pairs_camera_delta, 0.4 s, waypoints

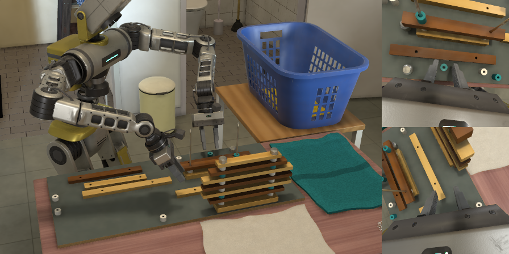R -33 147 1778, 52 73 44, 5 49 -87, 40. L 71 68 2045, 10 99 -4, -98 9 -17, 34. Base. Camera 1112, 1 -87 -49

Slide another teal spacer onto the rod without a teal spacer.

R: position x=+0 y=+0 z=+0 | L: position x=+1 y=+22 z=+13 rotation rx=-0.1 ry=+0.0 rz=-0.1
